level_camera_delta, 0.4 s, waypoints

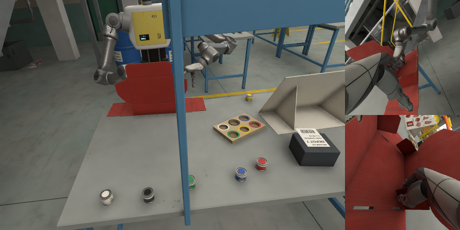R -231 587 1018, -15 94 -31, 90 -1 -44, 0, tips 17 43 134, 24 56 136, 6 54 134, -11 52 130. L 37 509 1153, -35 93 -16, 87 38 32, 104, tips 9 10 133, 25 -112 135, 6 -112 136, -12 -114 131. Base. Camera 1409, -4 54 84, 100 8 0

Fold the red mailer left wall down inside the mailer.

R500510499501500501500t504537480i495477488m500491495r500498499 L580530560490493528500t500499500i500500500m499500500r500501500 B500500500
